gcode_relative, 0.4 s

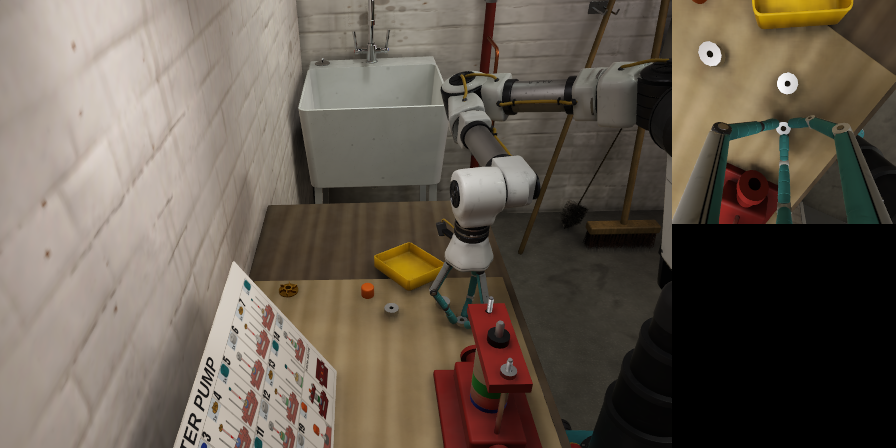R 390 -51 35, 0 0 -100, -100 -2 0, 17, tips 0 -15 199, 13 6 199, -13 8 199. Camera 560 731 788, 7 -83 -56, -100 -5 -5

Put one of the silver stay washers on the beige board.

G91 G1 X-0.3 Y0.0 Z-5.2 A0.0 B0.0 C0.0 S1.8
M100 (index) -0.4 1.1 0.8
M100 (middle) -0.8 -1.7 0.1
